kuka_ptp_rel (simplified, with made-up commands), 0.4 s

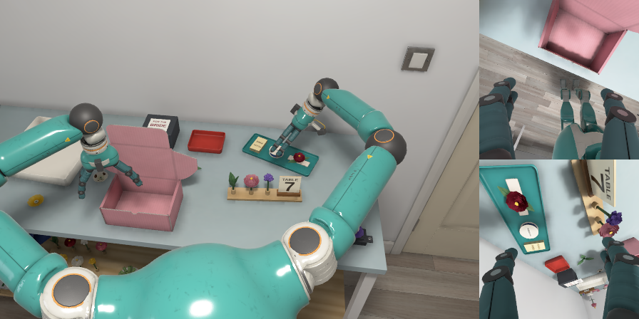R joints 107 82 -93 71 -50 69 48, 598 -364 153, 16 41 -90, -74 65 16, 126, tips 0 -75 146, 12 74 147, -12 74 147. L joints 115 73 -69 112 -70 97 -23, 437 184 242, 0 0 -100, 0 -100 0, 126, tips 0 75 145, 12 -74 147, -12 -74 147. Torso joints 426. Base. Camera -336 1 1068, 68 -15 -71, -22 -97 0

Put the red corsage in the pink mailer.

R: PTP_REL {A1 6.48, A2 -2.97, A3 -6.07, A4 -3.18, A5 -8.87, A6 5.54, A7 3.02}
